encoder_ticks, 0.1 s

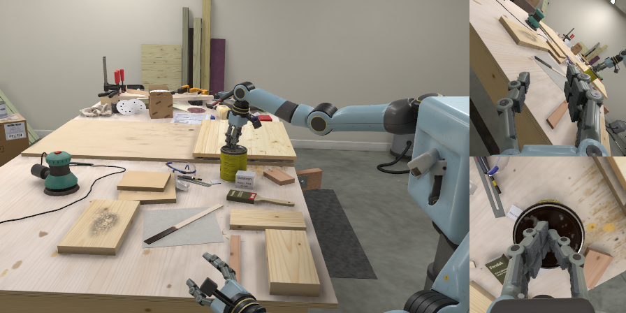R joints 71 32 34 10 -94 9, 625 -597 137, 17 -12 -98, -60 -80 -1, 0. L joints 36 23 61 105 -66 138, 670 256 132, 58 -82 -1, -62 -45 65, 50. Torso joints 435. Camera 605 1017 660, 1 -94 -33, -100 -2 3
2861,2414,2433,2162,981,2152,0,2453,2305,2746,3242,1299,3614,50,435

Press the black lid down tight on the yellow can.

2860,2410,2408,2158,999,2150,1,2456,2302,2744,3237,1299,3616,50,434
